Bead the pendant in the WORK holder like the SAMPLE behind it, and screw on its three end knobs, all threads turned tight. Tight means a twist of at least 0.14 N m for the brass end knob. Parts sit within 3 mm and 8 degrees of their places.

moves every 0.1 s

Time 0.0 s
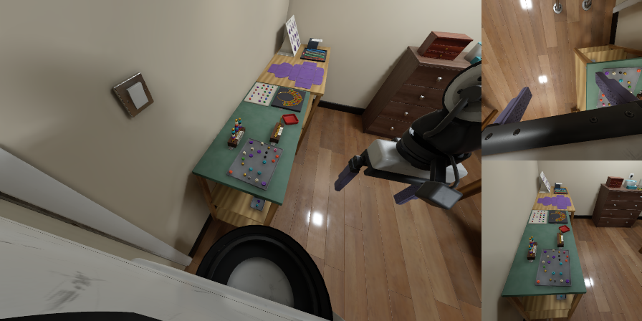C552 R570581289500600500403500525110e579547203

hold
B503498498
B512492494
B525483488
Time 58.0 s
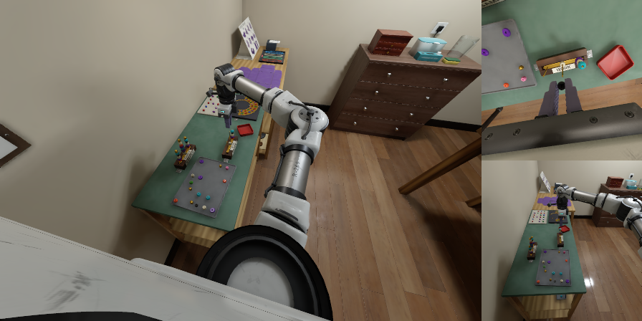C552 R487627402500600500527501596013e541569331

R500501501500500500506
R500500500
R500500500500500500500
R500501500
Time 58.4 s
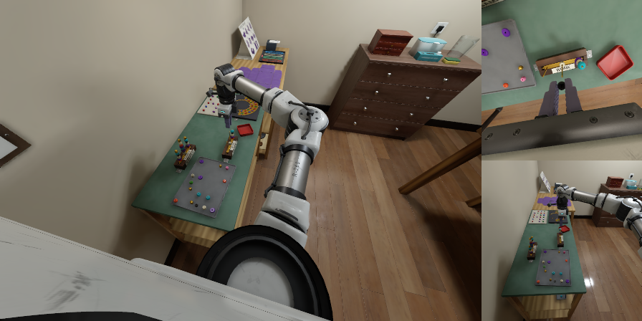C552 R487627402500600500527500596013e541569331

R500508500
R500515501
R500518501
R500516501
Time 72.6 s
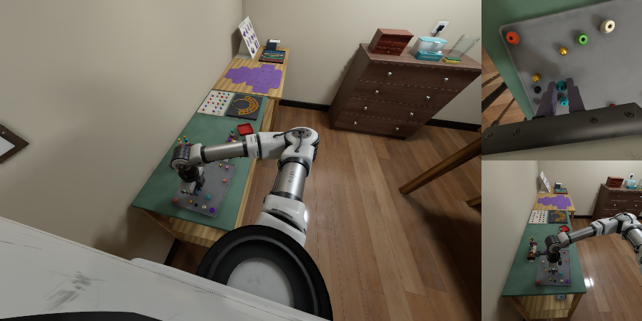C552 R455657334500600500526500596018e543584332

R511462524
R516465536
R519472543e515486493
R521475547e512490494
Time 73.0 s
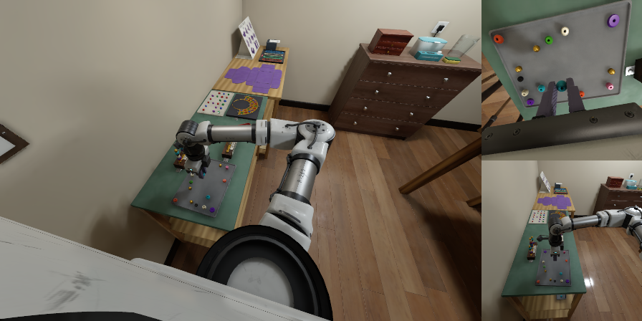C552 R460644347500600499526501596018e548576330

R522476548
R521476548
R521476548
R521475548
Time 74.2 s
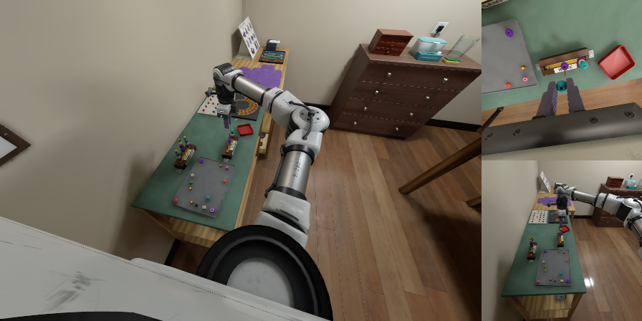C552 R486626401500600499527501596017e542569331

R503500505
hold
hold
R500509500
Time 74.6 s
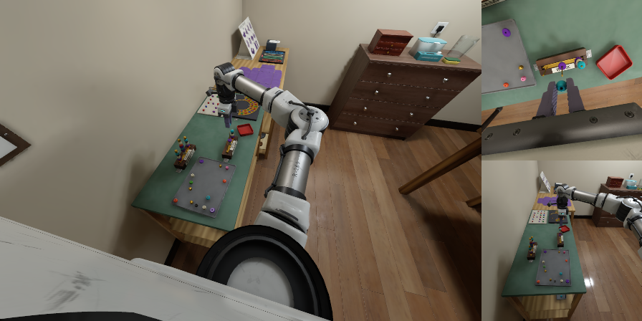C552 R487626402500600500527500596017e541569331

R500517501
R500520501
R499517501
R500514500
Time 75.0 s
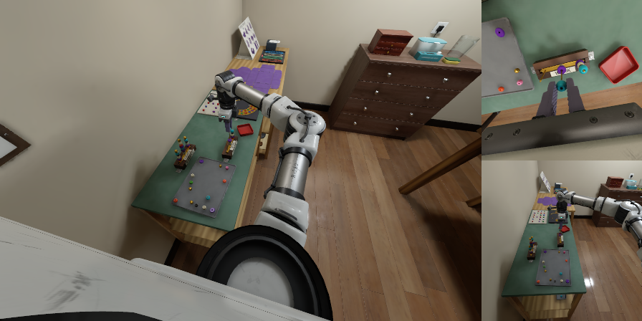C552 R487634403500600500527500596017e541573331

R500514500
R500522500
R500533500
R500533500
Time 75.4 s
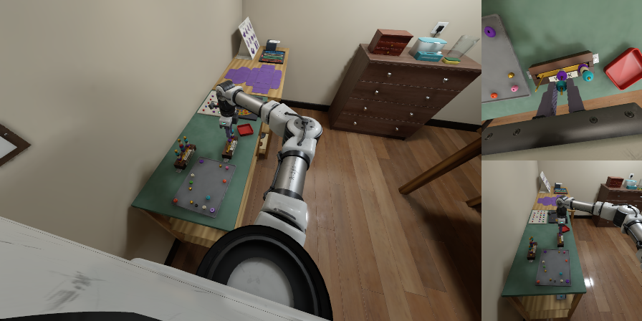C552 R487644402500600500527500596017e541577331

R500525500500500500510
R500514501500500500508
hold
hold
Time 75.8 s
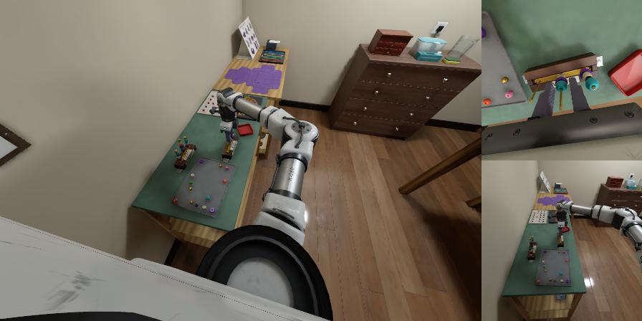C552 R487649403500600500527500596025e540581331

hold
hold
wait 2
R500489499e502499499
R500476499
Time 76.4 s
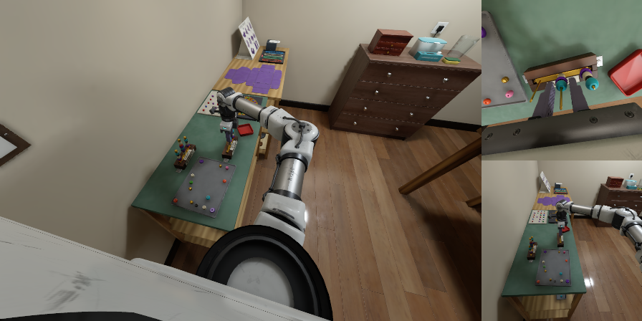C552 R487648402500600499527500596025e541580331

R500463500
R498458499500502500500
R490464493500504500500
R480477486500507500504
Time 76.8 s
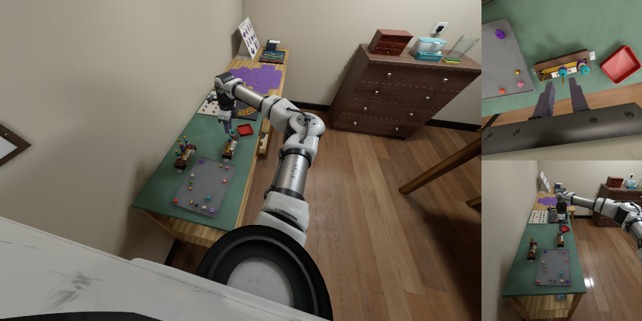C552 R485633402500600500529500596025e541573331

R469490479500509500500
R462500474500510500500
R460514472500511500500
R463528474500512500500
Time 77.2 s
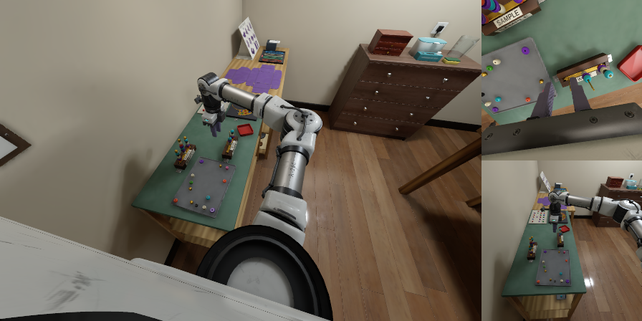C552 R471632392500600500542500591029e538572332

R466539477499512500500
R468543478499512501500
R470544479500512500500
R473542480500512500500
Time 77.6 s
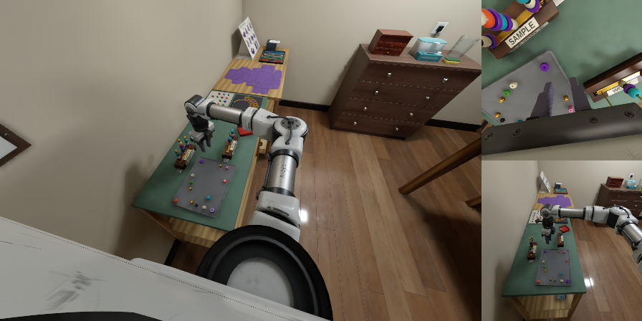C552 R458649383500600500557500582029e533580334

R477534485500508500500
R484524490
R492513494
hold
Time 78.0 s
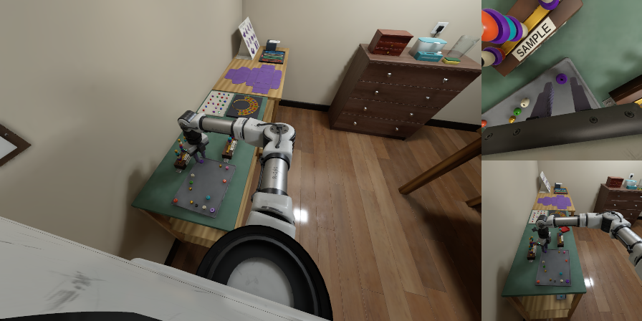C552 R450660378500600499563500578029e528586335

hold
hold
hold
R500505500
R500511500500501500500
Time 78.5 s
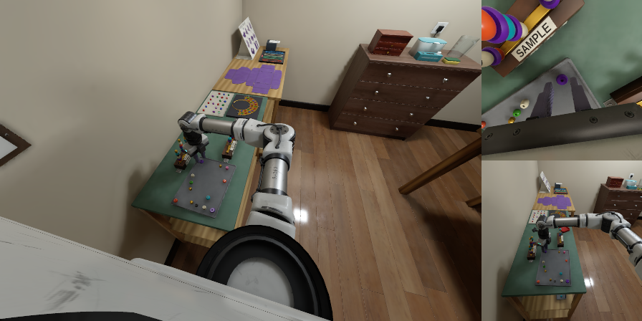C552 R450661378500600500563500578029e528586335

R500515500
R500514500
R500508500
hold
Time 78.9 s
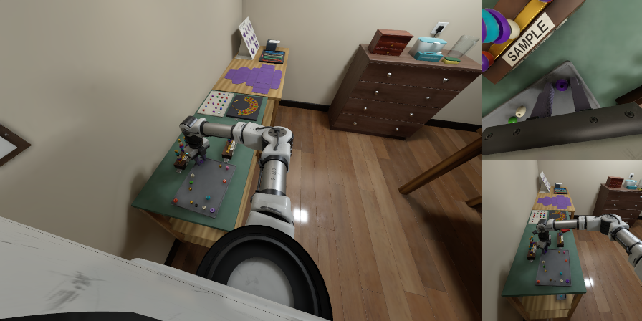C552 R450666378500600500564500577029e527589335

hold
R500500500500500500488
hold
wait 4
R499500500500500500496
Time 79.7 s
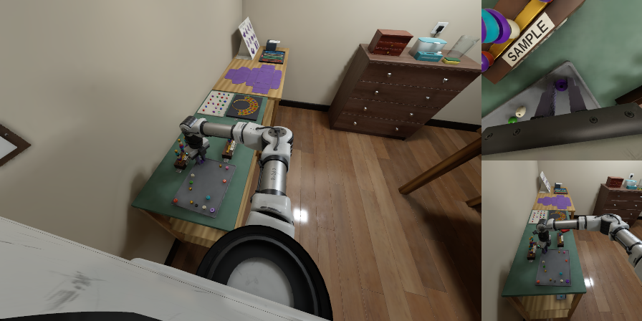C552 R450666378500600500564500577021e527589335

hold
R500500500
hold
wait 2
R500490500
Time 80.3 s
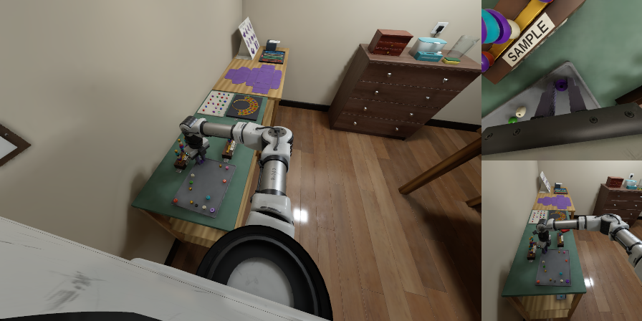C552 R450666378500600500564500577021e527589335

R501478501500499500500
R507465505500496500500
R514458509500492500500
R522456515500490500500
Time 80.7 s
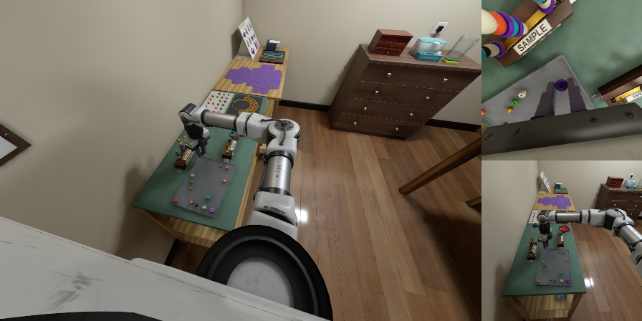C552 R454651380500600500558500582021e530582335

R528459519500488500500
R531461521500488500500
R532461522500488500500
R534464523500488500500
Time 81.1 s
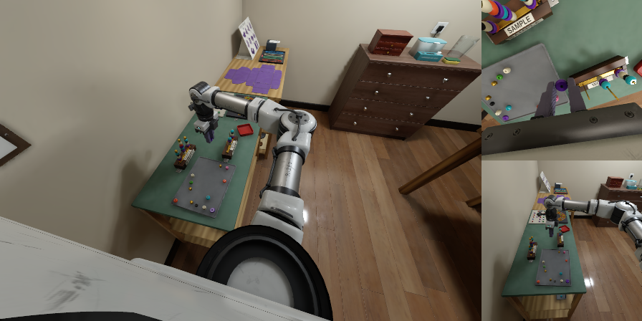C552 R467634389500600500543500590021e537573333

R536469524500488500500
R539481526500489500500e508495497
R539491527500490500500e507500497
R533498523500493500500e505502498
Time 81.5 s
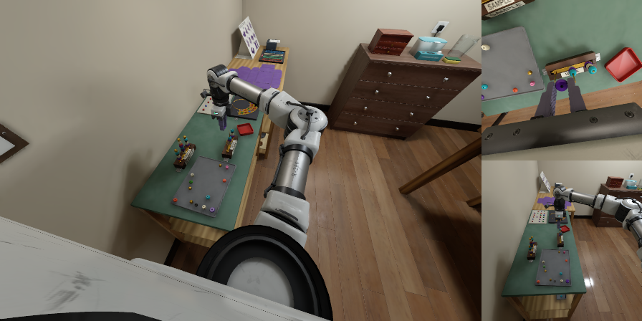C552 R483625402499600499528501596021e541568333

R523499516500496499500
R511500508
hold
R500500500501500500500
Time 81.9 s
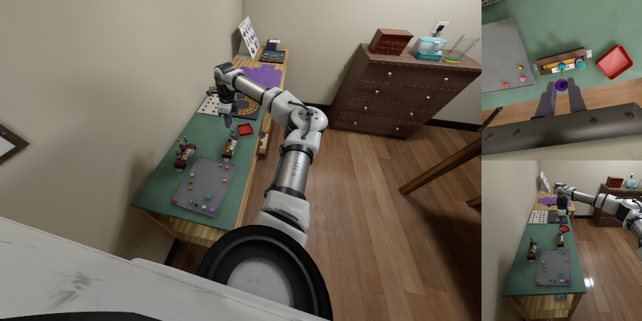C552 R487625405500600499526501596021e541568333

hold
hold
R500508501
R500516501
